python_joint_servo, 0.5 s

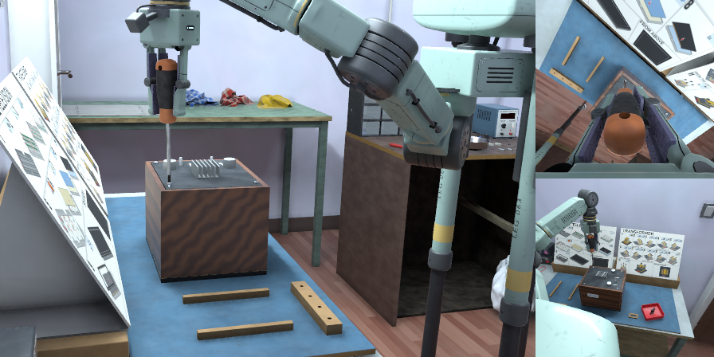R joints -49 115 71 72 70 114 -73, 755 76 307, 0 0 -100, 66 -75 0, 29. Torso joints 611. Base. Camera 868 1120 441, -25 -94 -24, -97 25 4
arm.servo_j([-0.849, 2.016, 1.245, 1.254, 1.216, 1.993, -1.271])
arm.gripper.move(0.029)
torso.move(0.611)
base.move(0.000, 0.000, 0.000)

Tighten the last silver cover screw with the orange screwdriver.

arm.servo_j([-0.838, 1.989, 1.213, 1.250, 1.248, 2.018, -0.174])
arm.gripper.move(0.000)
